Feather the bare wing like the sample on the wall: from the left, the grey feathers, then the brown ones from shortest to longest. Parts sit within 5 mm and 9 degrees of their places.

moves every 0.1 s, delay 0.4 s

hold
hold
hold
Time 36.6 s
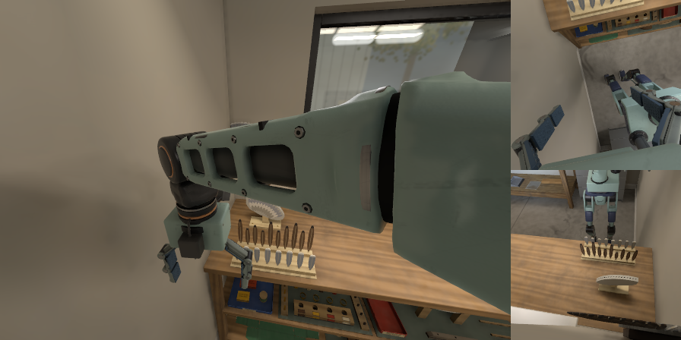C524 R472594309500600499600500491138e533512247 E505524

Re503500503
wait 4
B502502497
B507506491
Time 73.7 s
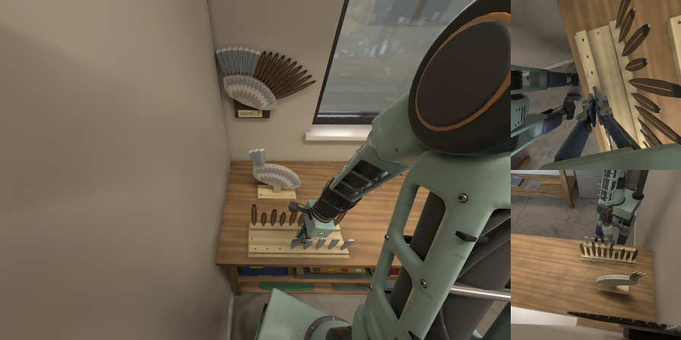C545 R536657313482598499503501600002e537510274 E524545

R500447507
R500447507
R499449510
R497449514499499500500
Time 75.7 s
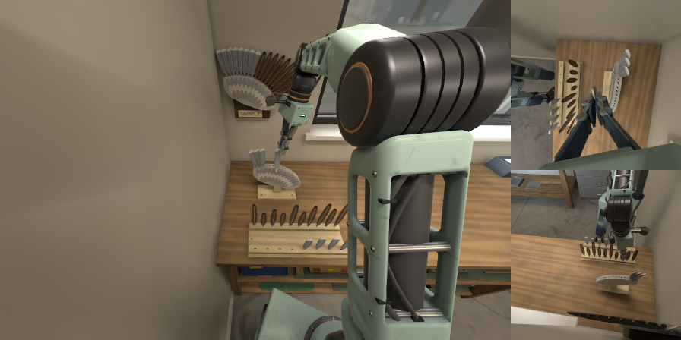C545 R520600373484598493467502595002e529520291 E524545

R497507504
R499502501501500500500
R500500500
hold
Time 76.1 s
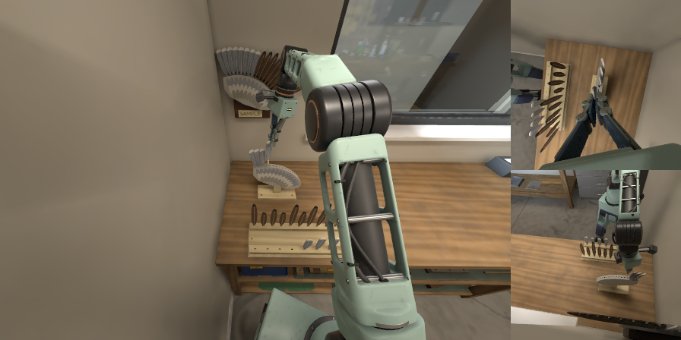C545 R513604389484598492462502593002e527534306 E524545

hold
hold
R500502500
R500504500
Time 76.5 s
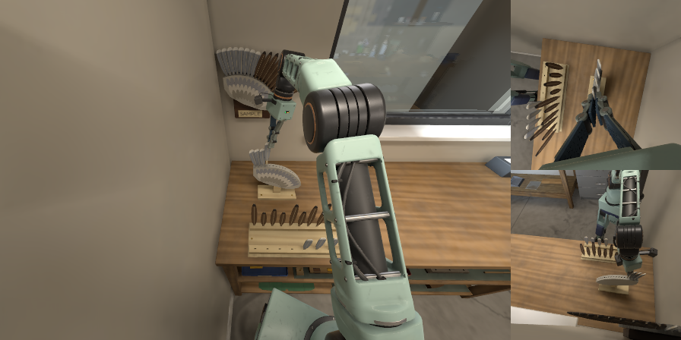C545 R512606390484598493462500593002e527535307 E524545

R500505500
R500504500
R500505500
R500506500
R500504500
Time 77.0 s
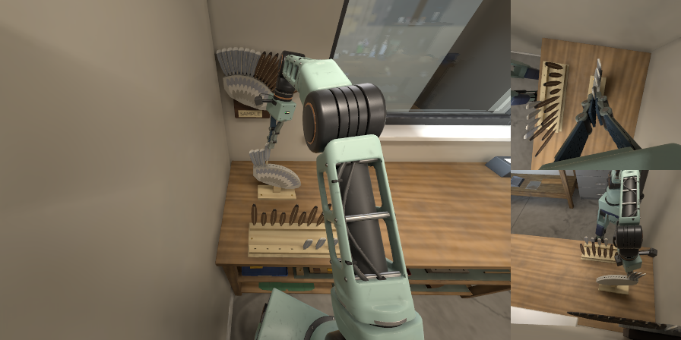C545 R512607390484598493462500593002e527535307 E524545

hold
hold
R500509500
R500517500
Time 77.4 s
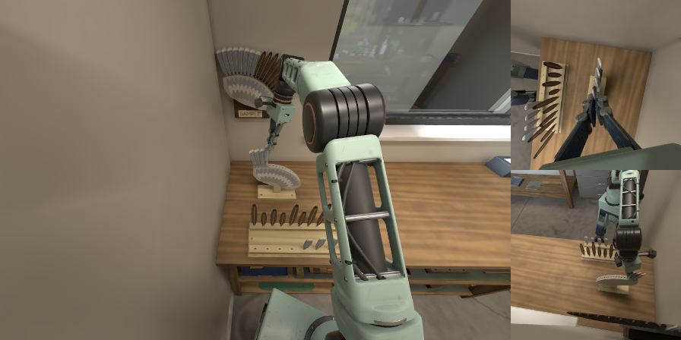C545 R512609390484598493462500593002e527535307 E524545

R500515500
R500507500500500500524
hold
hold
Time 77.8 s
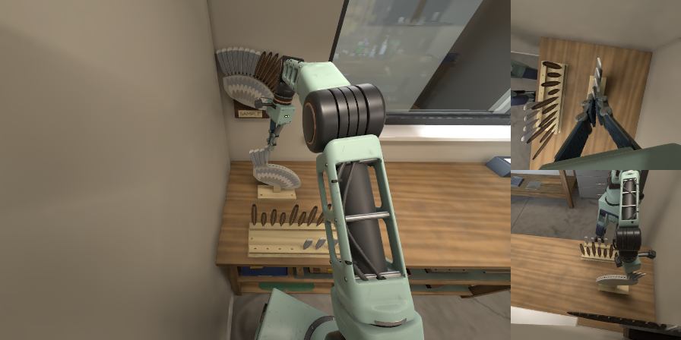C545 R512610390484598493462500593002e527535307 E524545

R500499500
hold
hold
hold
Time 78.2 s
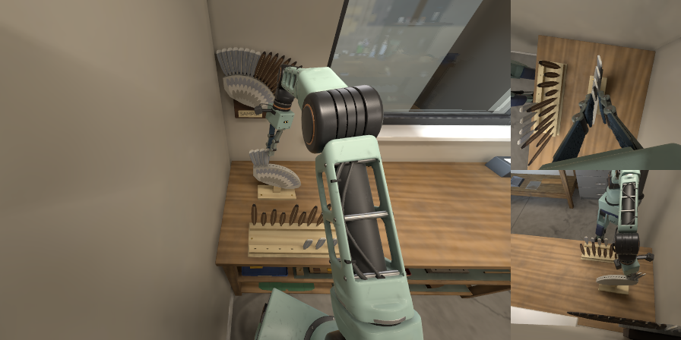C545 R512615390484598493462500593019e527535308 E524545

R501491501
R503482500
R504475491
R505474480
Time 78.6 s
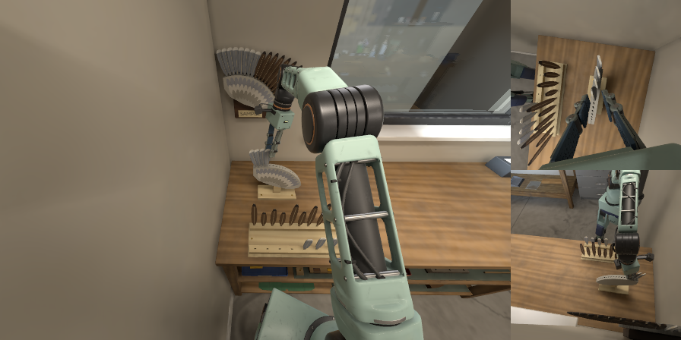C545 R512615390484598493462500593030e527535307 E524545

R506484465500501500500e499468467
R508499455500503500500
R513508452499505500500
R519511454499506500500
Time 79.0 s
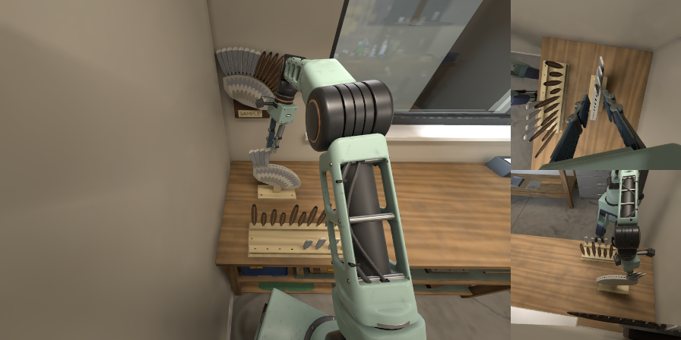C545 R513607387484598493462500593030e527533305 E524545

R523515456499507500500
R525516456499508500500
R525516456499508500500
R525515456499508499500
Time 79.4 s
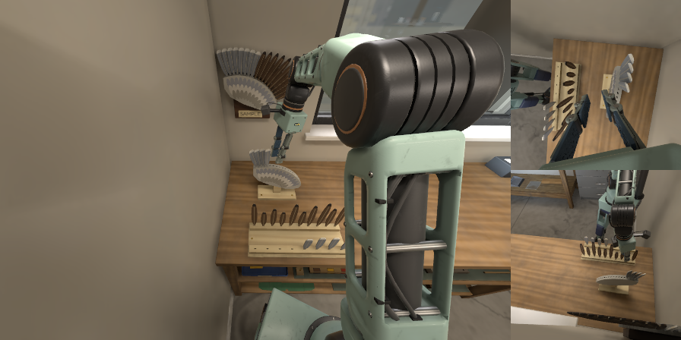C545 R518607369483598495467500595030e528519289 E524545

R524515458499508499500
R525516457499508500500
R525516457499508500500
R524516458499508500500
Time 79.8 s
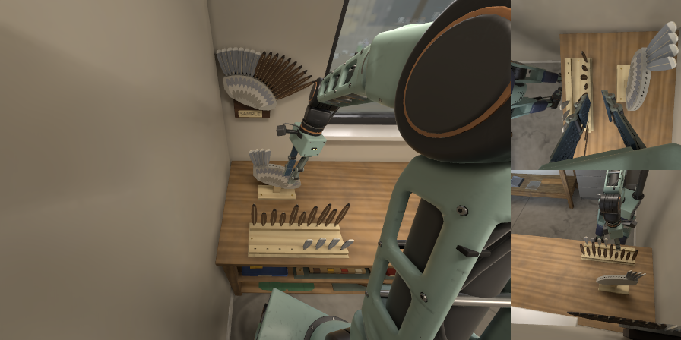C545 R528614349482598497479500598030e533510273 E524545

R523520459499508500500
R522526462499507499500
R517533470499506499500
R513539478499505500500
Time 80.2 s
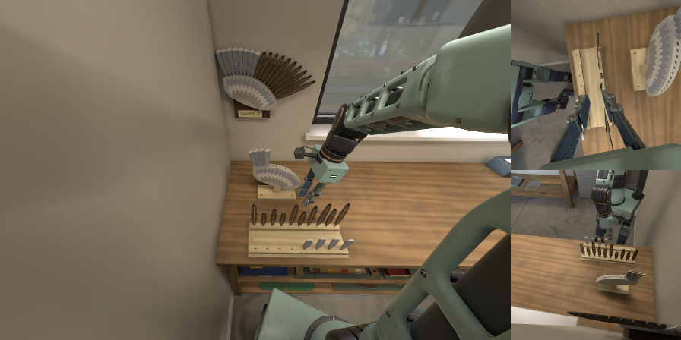C545 R539620330482598499491500600030e537506260 E524545

R508544487
R503545495
R501541498500500499500e498512539
R501533499
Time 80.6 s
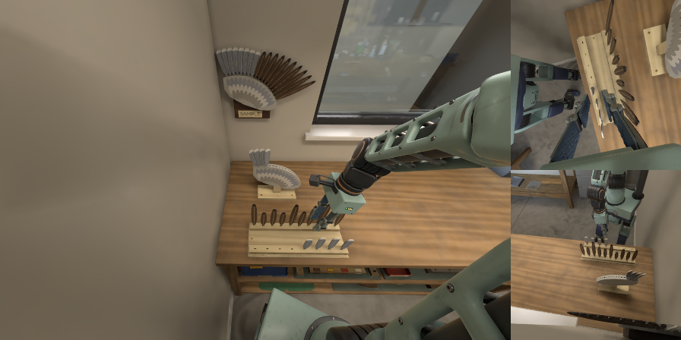C545 R547633316482598500502500600030e539504254 E524545

R500526500
R500520500
R500510500
hold
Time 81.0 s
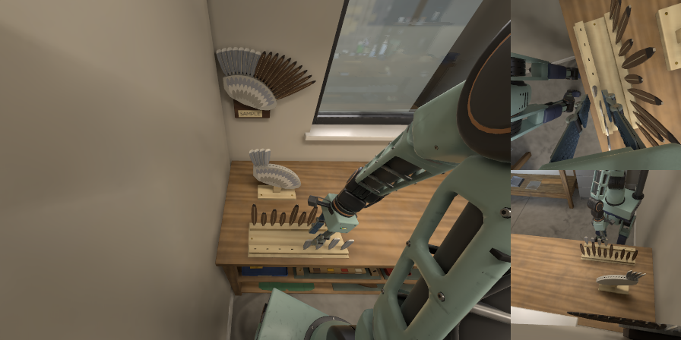C545 R548651313482598499503501600030e540508268 E524545

hold
R500500500
R500500500500500500470
hold
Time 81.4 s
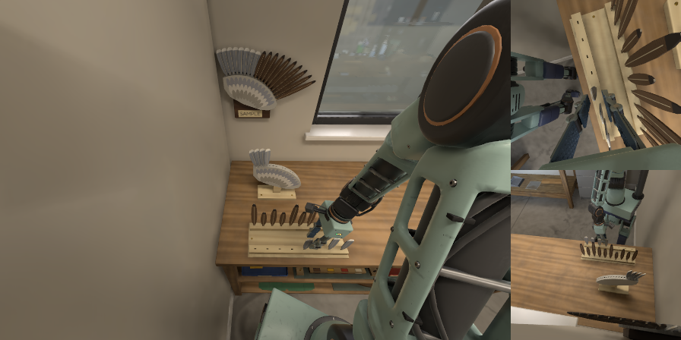C545 R548658313482598500503501600030e541512277 E524545

hold
hold
hold
hold
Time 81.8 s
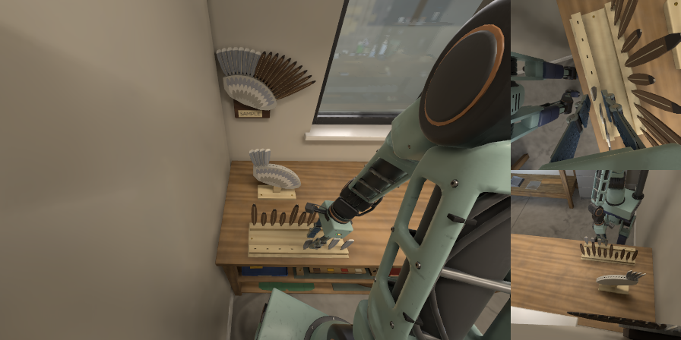C545 R548658313482598500503501600024e541512277 E524545

R500499500
R500491500
R500481501
R500468502
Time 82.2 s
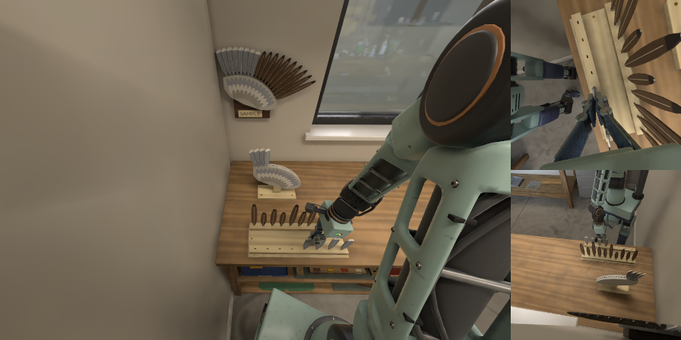C545 R548658313482598500503501600002e541512277 E524545

R500458503
R500451504
R500449506
R500448507
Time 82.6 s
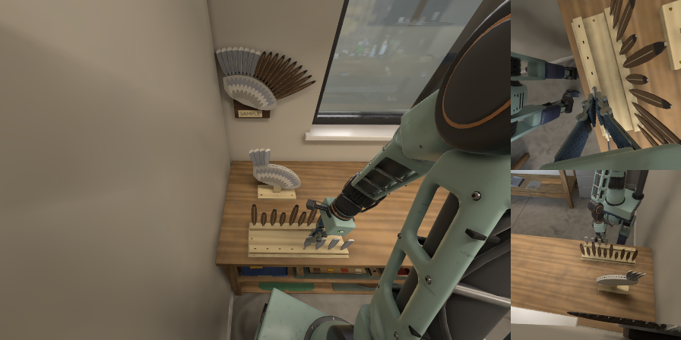C545 R548652313482598500503500600002e540510273 E524545

R499448508
R498448510
R497450514499498501500
R493454522500496501500
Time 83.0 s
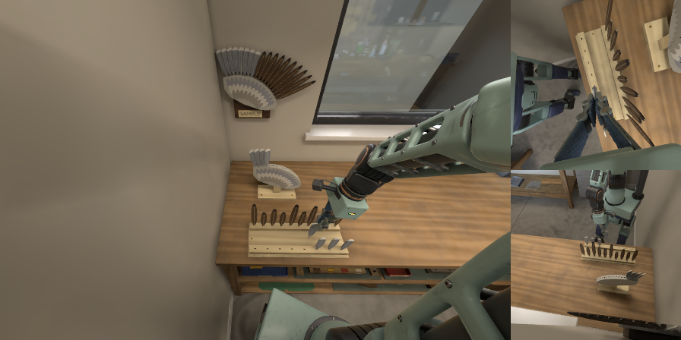C545 R548631315482598500503500600002e539504254 E524545

R490461530500495501500
R485475540500493501500
R481489547500491502500
R479498551500491503500
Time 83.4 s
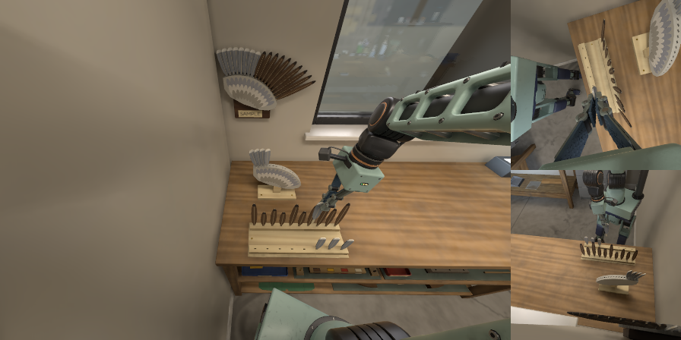C545 R548608320482598500502500600002e540503243 E524545

R479502551501491502500
R479503550502490502500
R479503550502490502500e490518546
R480503550501491503500
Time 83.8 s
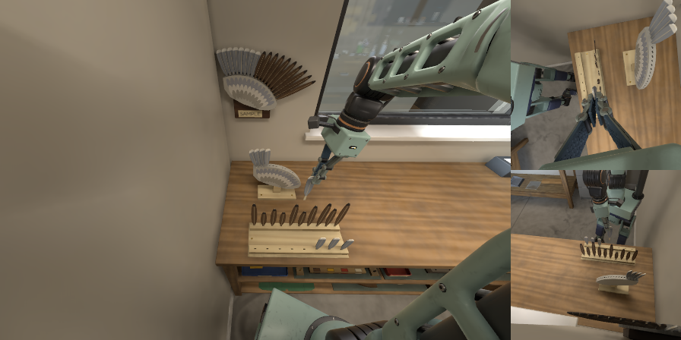C545 R542599335481598498492501600002e538504255 E524545

R479504550501491502500
R479505549502491502500
R479505547502492502500
R479508544501494502500
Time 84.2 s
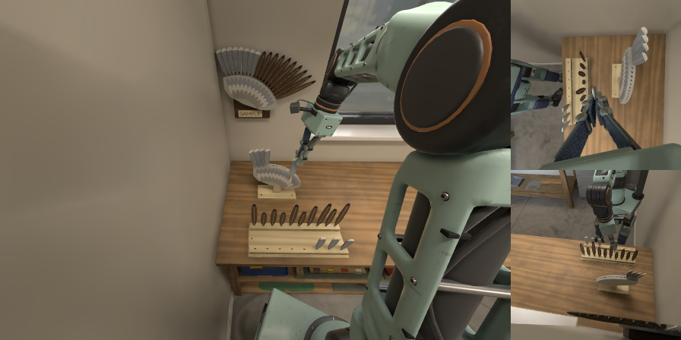C545 R533599360478598495476500597002e534511276 E524545

R480512537501497501500
R486513524501499501500
R492512512
R497507504
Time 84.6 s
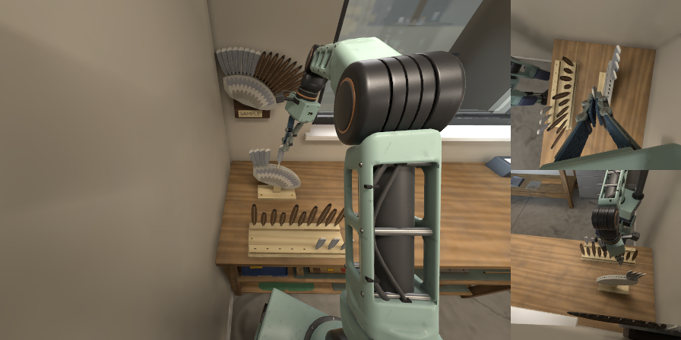C545 R524601381477597493464498593002e532523296 E524545

hold
hold
hold
R499501500
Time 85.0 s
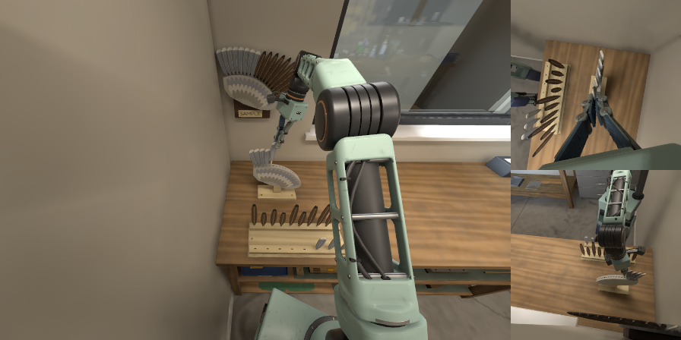C545 R519606390476597492462498592002e531534307 E524545

R499502500
R499502500
R500502500
R500503500501500500500
R500505500
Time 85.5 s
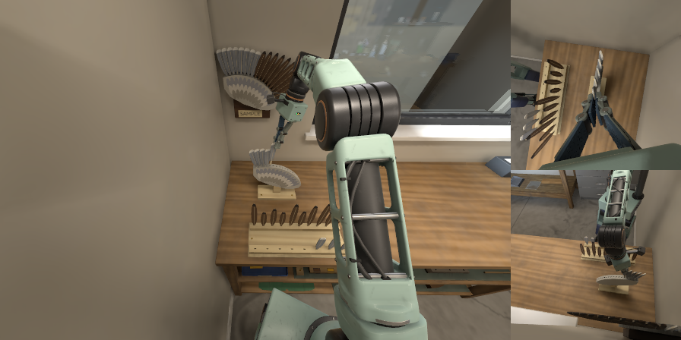C545 R518606390476597493462497593002e531534307 E524545

R499505500
R499506500
hold
hold
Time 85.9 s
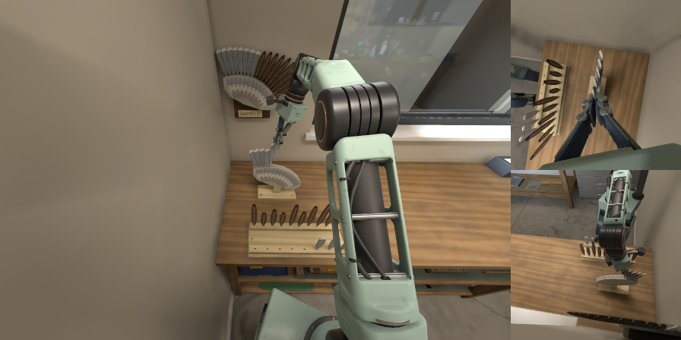C545 R518607390476597493462497593002e531534307 E524545

hold
R500509500
R499517500
R499514501
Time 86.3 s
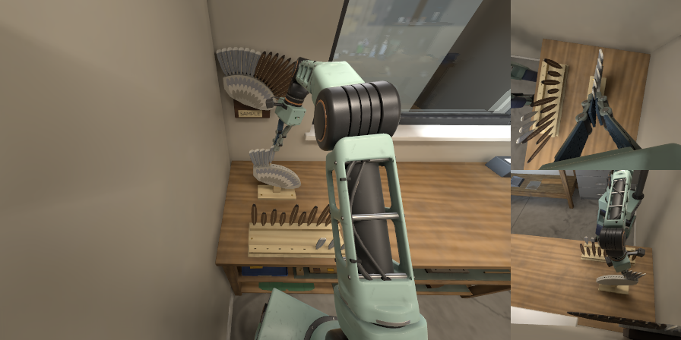C545 R518610390476597494462497592002e531534307 E524545

R500507500500500500524
R500504500
R500503500
hold
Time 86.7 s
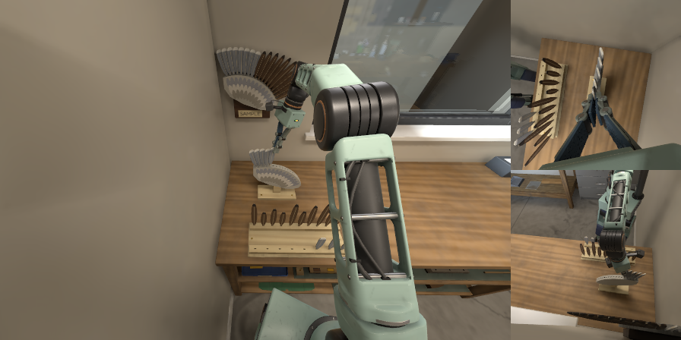C545 R518613390476597494462497592002e531534307 E524545

hold
hold
hold
hold
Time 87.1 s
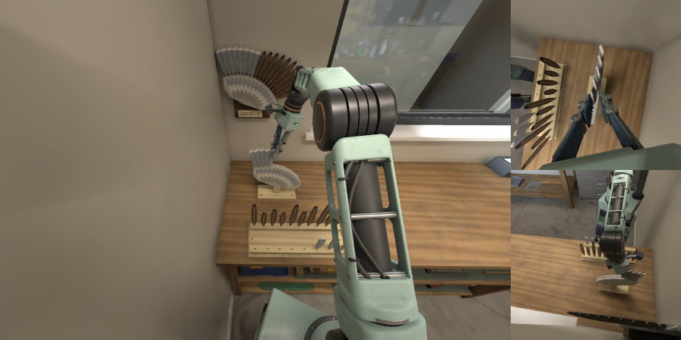C545 R518615390476597494462497592024e531535307 E524545

R502491501e497500500
R504482500
R506476490
R507475478
R508485464500501500500
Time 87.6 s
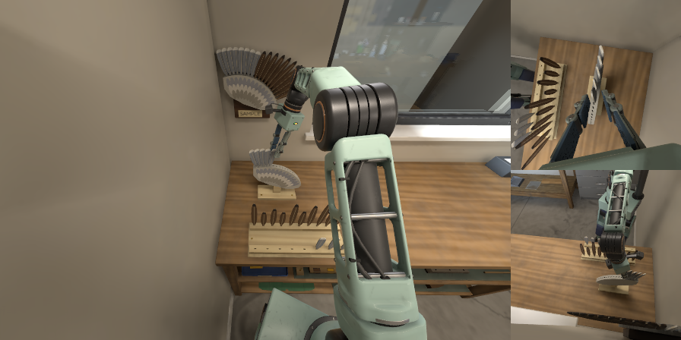C545 R518615390476597494462497592030e531534307 E524545

R510499455499503499500
R516508453499505499500
R523512454499506499500
R527514456499507498500
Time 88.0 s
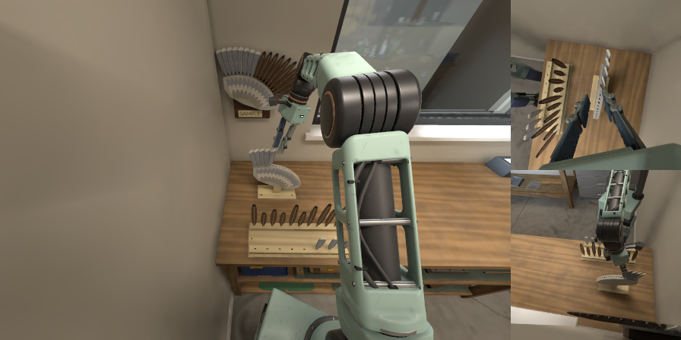C545 R520605383476597494462496593030e531529302 E524545

R528515457498508498500
R528514458498508498500
R529514458499508498500
R529514458499508498500
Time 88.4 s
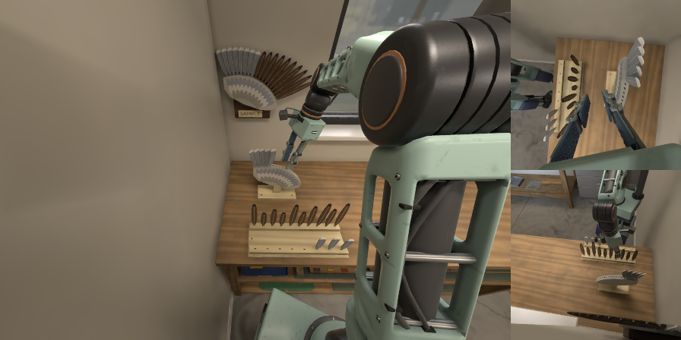C545 R528609363477597496470497595030e533516285 E524545

R528515458499508498500
R528515458498508498500
R528516458498508498500
R527519460499508498500
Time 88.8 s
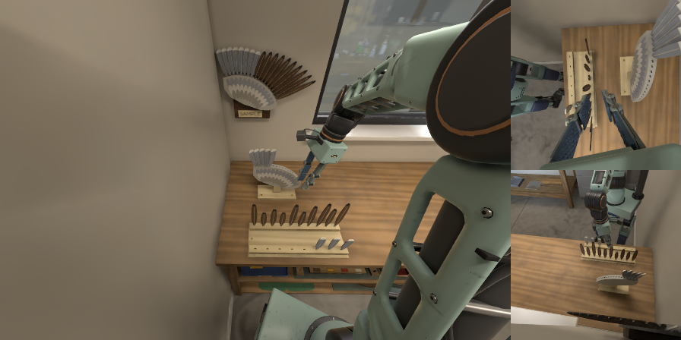C545 R540615344478598498482498598030e536509271 E524545

R525524463499507498500
R521532469499505499500
R516538477499504499500
R510544486e501507530
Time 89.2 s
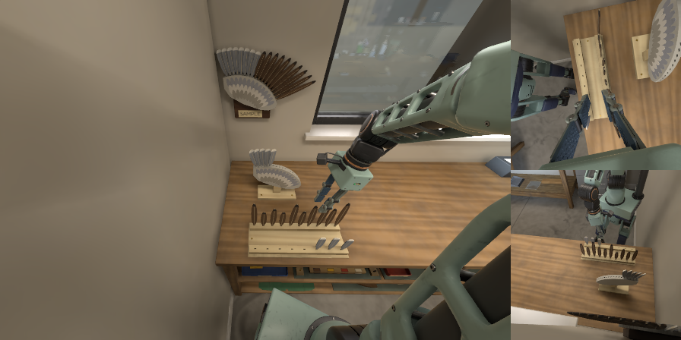C545 R552622326480598499495500600030e539505259 E524545

R504545494499501499500
R501542498
R501536500
R500527500
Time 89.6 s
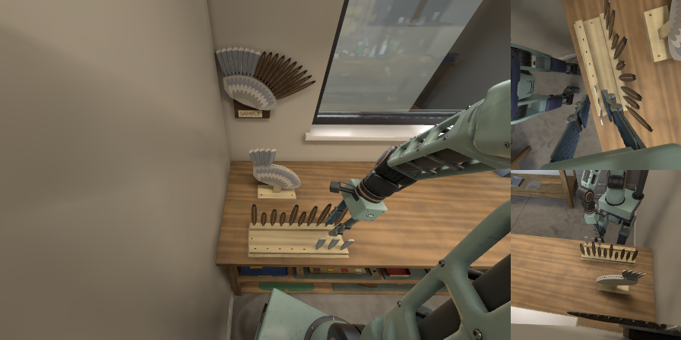C545 R560637314481598500502500600030e541505259 E524545

R500520500
R500510500
hold
hold
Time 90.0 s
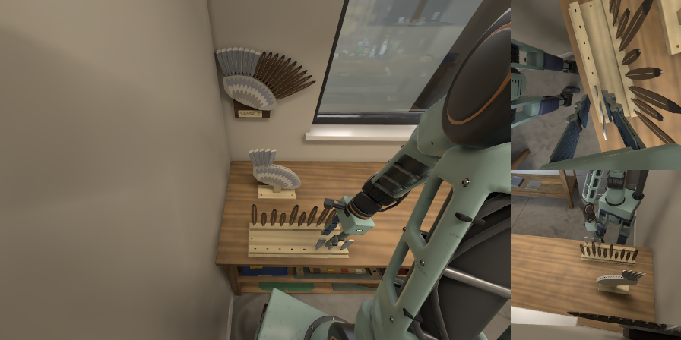C545 R561655313482598499503502600030e544511275 E524545

hold
hold
R500500500500500500470
hold
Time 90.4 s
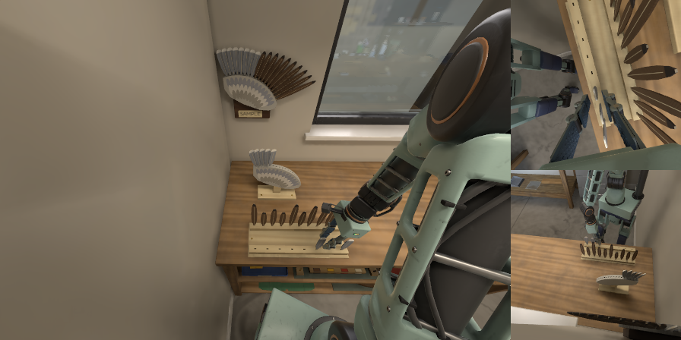C545 R561659313482598499503501600030e545513280 E524545

hold
hold
hold
hold
hold
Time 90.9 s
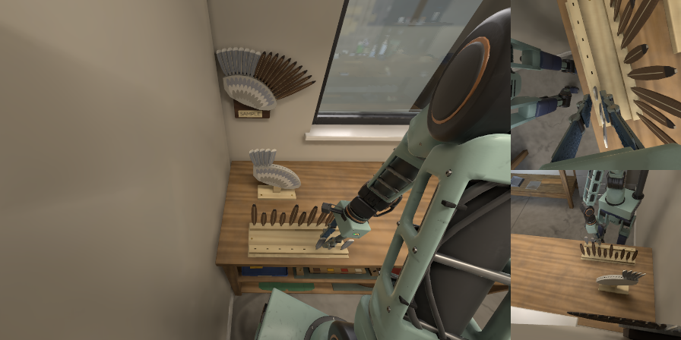C545 R561658313482598499503501600016e545513280 E524545

hold
R500495500
R500485500
R500473501
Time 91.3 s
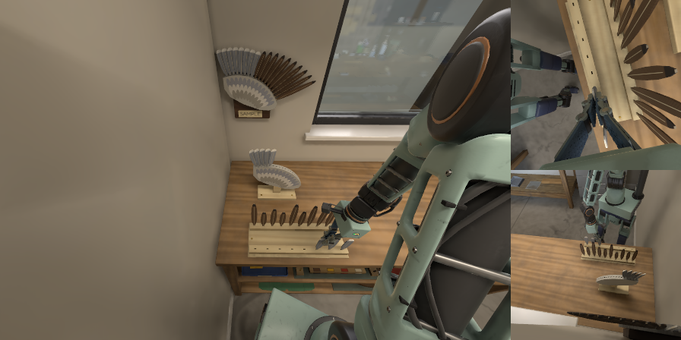C545 R561658313482598499503501600002e545513280 E524545

R500461502500500500500
R500453504
R500449506
R500448507
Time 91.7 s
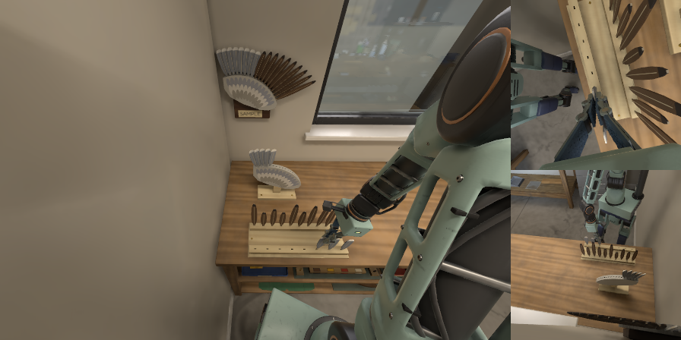C545 R561654313482598500503501600002e544512277 E524545

R500447507
R499446509
R497448512500499501500
R493452519500497501500
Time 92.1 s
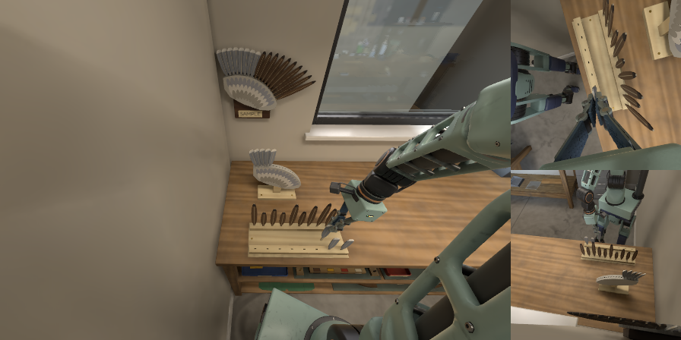C545 R561633315483598500503500600002e541506260 E524545

R489456528500496502500
R484469537500494503500
R479485545500492504500
R475498549501491504500
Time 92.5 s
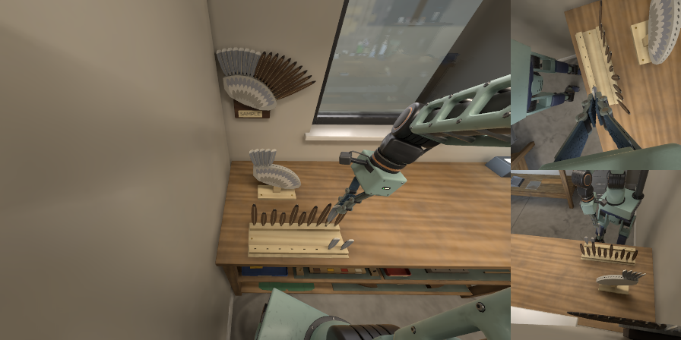C545 R560610319482598500502500600002e540504247 E524545

R474503550501491504500e492512546
R475504549502491504500
R474504550502490504500
R475504549502491504500
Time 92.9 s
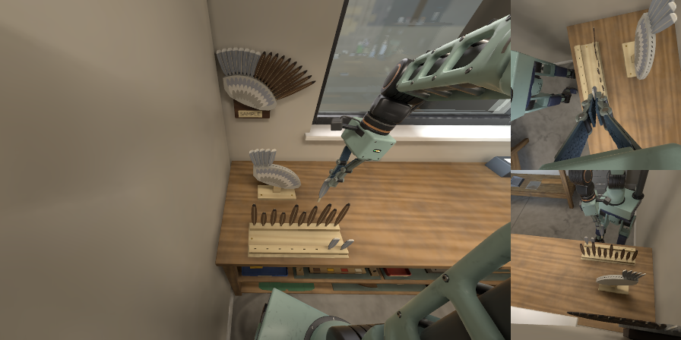C545 R553599336478598498492500600002e540505255 E524545

R476504549502491504500
R476505549502491504500
R475506547502492503500
R476507544502494503500
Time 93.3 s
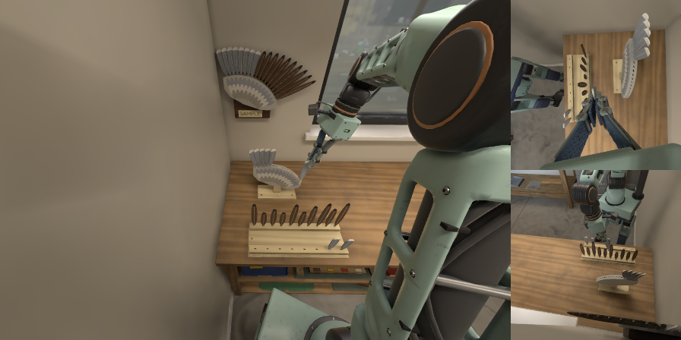C545 R542600357474596495478499597002e537511276 E524545

R476508541502496502500
R480511531501498502500
R487513518501499501500
R494510507
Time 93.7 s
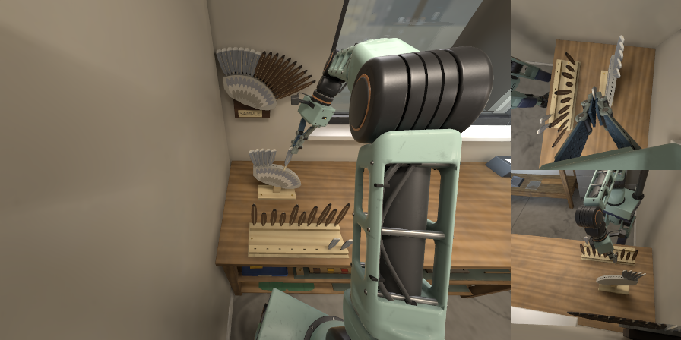C545 R532602378470595493465496594002e536522295 E524545

R498504502
hold
hold
hold
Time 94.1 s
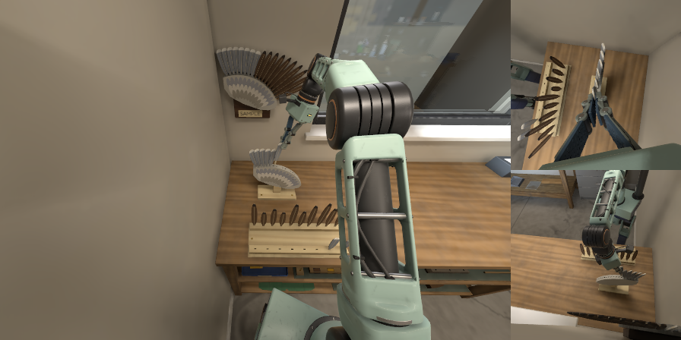C545 R525606389469595493462495593002e536534307 E524545

R500501500
R499503500e496501501
R499504500
R499505500
R499506500
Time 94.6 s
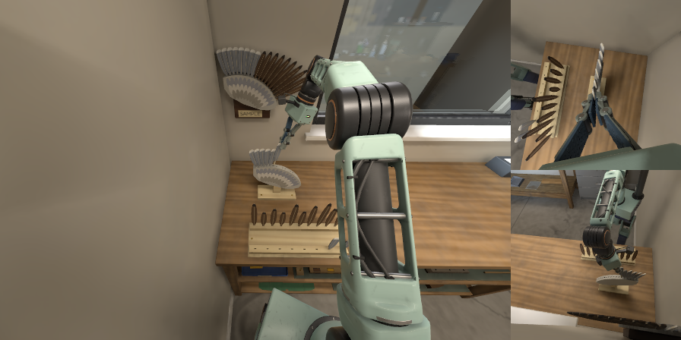C545 R524607390469595494463494593002e536534307 E524545

R499506500
hold
R500501500
hold
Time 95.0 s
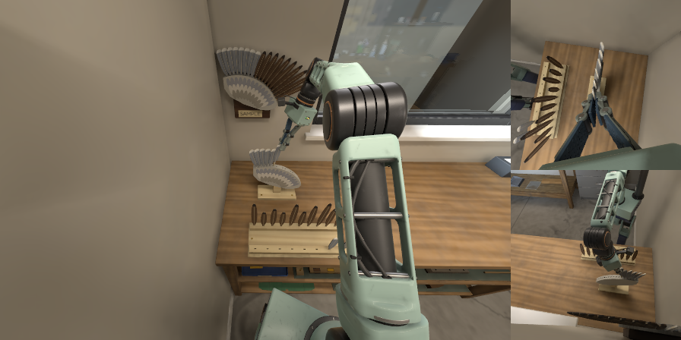C545 R524609390469595494463494593002e534534308 E524545

hold
R499508500
R498516500
R498515500
R498508500500500500524
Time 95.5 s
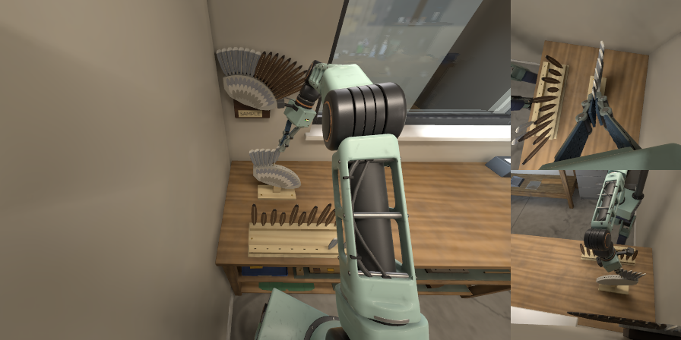C545 R524611390469595494463494593002e534535308 E524545

hold
hold
hold
hold
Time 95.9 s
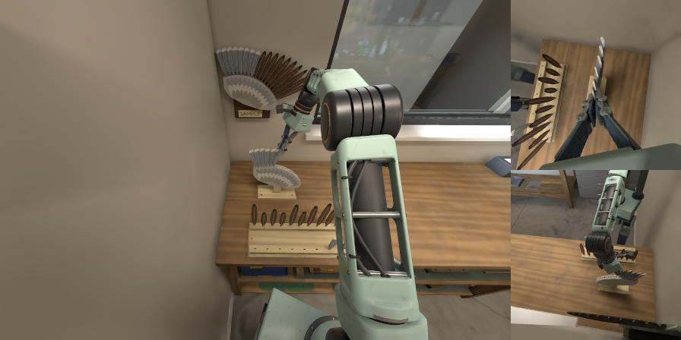C545 R523615390468595493463494593002e534535308 E524545

hold
hold
hold
R503491501
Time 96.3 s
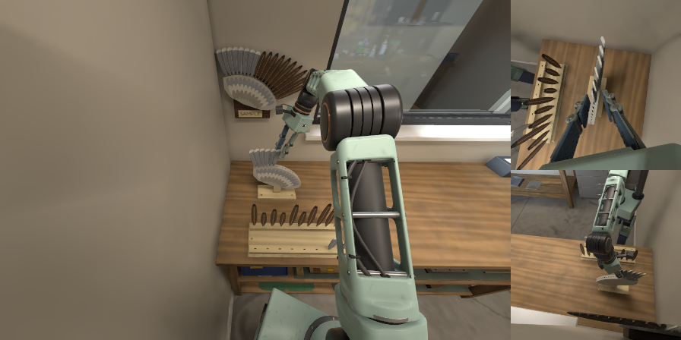C545 R523616390468595493463494593030e534535308 E524545

R506482499
R509475489
R509476477
R510486463500502500500
R513498453499503499500
R519507453499504498500e498471462
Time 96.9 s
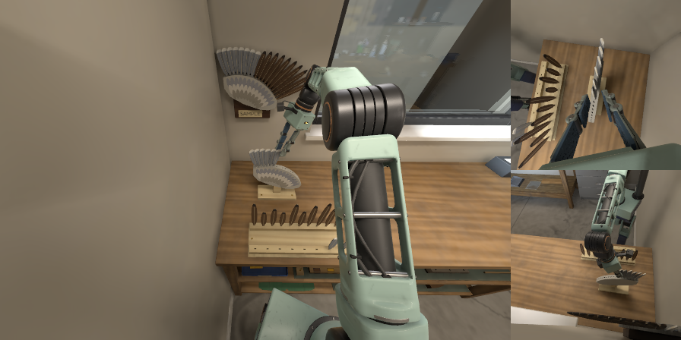C545 R524612389468595494463494593030e535535307 E524545

R526512456499506497500
R530514458498507497500
R533513458498508497500
R532513459499508496500
